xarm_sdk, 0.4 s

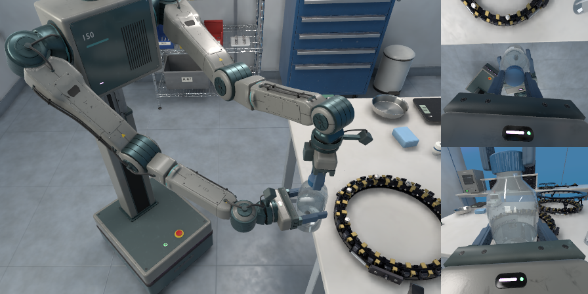R 821 135 168, 53 84 -1, 84 -53 1, 78. L 812 122 271, -1 1 -100, 62 -78 -1, 40. Camera 1066 -444 933, -54 49 -68, 70 71 -3
right.set_servo_cartesian([820.8, 134.8, 167.7, 128.7, -89.2, 109.0])
right.set_gripper_position(602)
left.set_servo_cartesian([812.0, 122.2, 271.4, -179.4, 0.0, 38.4])
left.set_gripper_position(311)

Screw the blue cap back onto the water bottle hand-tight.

right.set_servo_cartesian([819.5, 134.9, 168.8, 135.8, -89.6, 102.5])
right.set_gripper_position(849)
left.set_servo_cartesian([812.0, 121.8, 272.3, -180.2, 0.0, 37.8])
left.set_gripper_position(10)
